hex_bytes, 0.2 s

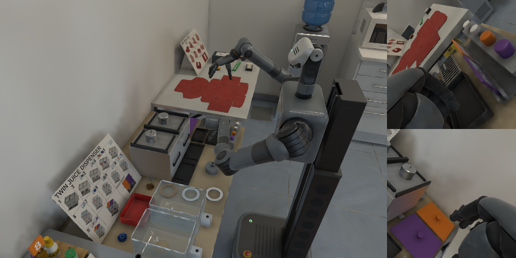R 164 738 1530, -9 100 0, -99 -9 6, 96, tips 17 -13 122, 29 106 123, 6 107 125, -18 107 121. L 112 1047 1358, -18 98 12, -29 7 -95, 29, tips 17 -24 124, 26 -70 125, 6 -70 125, -13 -40 67. Base. Camera 1115, 0 59 81, 100 -1 0

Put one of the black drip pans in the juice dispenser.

8008008008008008000008008008008008008008008008008008008008197E688980480381CB598007E58007FF81E800800819801800800800800800800
